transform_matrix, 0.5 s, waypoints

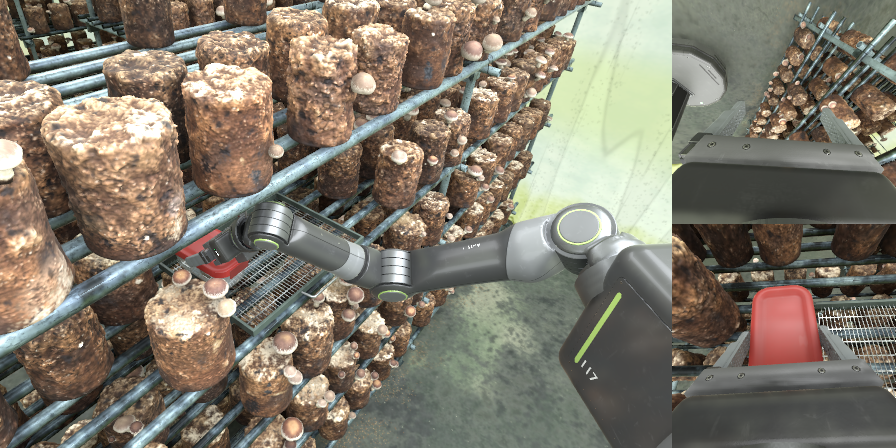R 731 -443 1245, 56 -51 -65, -67 -74 1, 97. L 638 247 1095, 15 -41 -90, 89 -35 30, 110. Camera 618 259 1850, -15 -77 -61, -99 14 7
right matrix: 0.483 -0.670 0.563 0.731 -0.429 -0.742 -0.515 -0.443 0.763 0.007 -0.646 1.245; gripper: 0.097
left matrix: 0.437 0.887 0.147 0.638 0.844 -0.348 -0.408 0.247 -0.311 0.303 -0.901 1.095; gripper: 0.110

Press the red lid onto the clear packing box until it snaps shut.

right matrix: 0.478 -0.670 0.568 0.731 -0.432 -0.742 -0.512 -0.443 0.765 -0.001 -0.644 1.252; gripper: 0.094
left matrix: 0.436 0.888 0.146 0.638 0.844 -0.348 -0.408 0.247 -0.311 0.301 -0.901 1.095
